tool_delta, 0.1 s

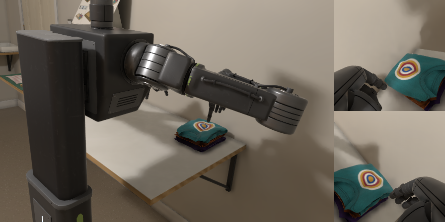R 201 381 1001, -10 99 13, 34 -9 93, 81, tips 13 -10 103, 18 89 104, 4 90 105, -11 90 102, -23 88 85. L -19 381 1201, 14 99 -8, -90 9 -43, 60, tips 12 10 103, 12 -89 104, 6 -36 63, -8 -34 55, -18 -33 50. Base. Camera 1385, 2 35 94, 100 -7 0

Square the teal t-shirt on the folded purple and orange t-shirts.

done
